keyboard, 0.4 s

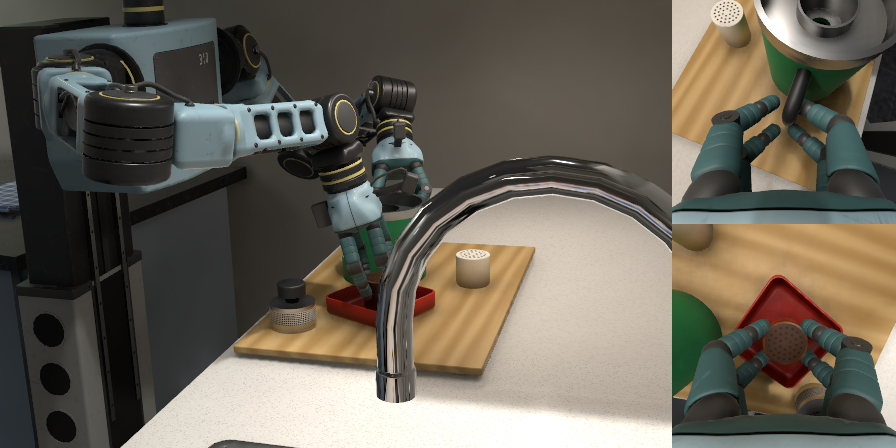R 39 413 1205, 28 96 -3, -8 -1 -100, 30, tips 19 -21 130, 19 25 131, -19 24 131, -19 -21 130. L 86 397 1454, 2 76 -64, -100 0 -3, 8, tips 18 12 131, 19 -12 131, -19 -12 131, -19 12 131. Camera 473, -1 27 96, 100 4 0

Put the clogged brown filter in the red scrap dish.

R> r17 z18 thumb 0 -25 5 index 0 32 7 middle 0 31 8 ring 0 -30 8 L> x1
